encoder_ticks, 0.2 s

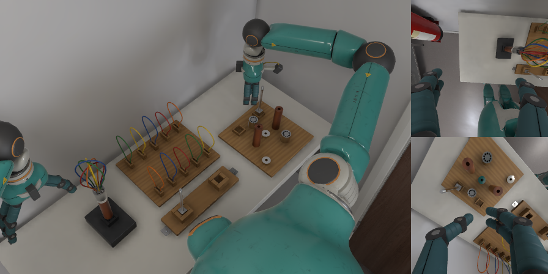R joints 83 97 -75 99 -77 83 68, 423 -457 183, -2 1 -100, -67 74 2, 22, tips 0 -20 145, 12 19 146, -12 19 147. L joints 113 71 -71 103 -67 102 -31, 430 209 352, 2 1 -100, 0 -100 -1, 126, tips 0 75 145, 12 -74 147, -12 -74 147. Torso joints 471. Base. Camera -105 275 1155, 42 -43 -80, -72 -70 0
2996,3153,1193,3173,1177,2988,2823,22,0,-20,145,12,19,146,-12,19,147,3337,2861,1241,3215,1289,3210,1699,126,0,75,145,12,-74,147,-12,-74,147,471,0,0,2048

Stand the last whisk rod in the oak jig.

2973,3160,1195,3087,1177,2980,2727,21,0,-20,145,12,19,146,-12,18,147,3338,2861,1241,3214,1289,3211,1699,126,0,75,145,12,-74,147,-12,-74,147,471,0,0,2048
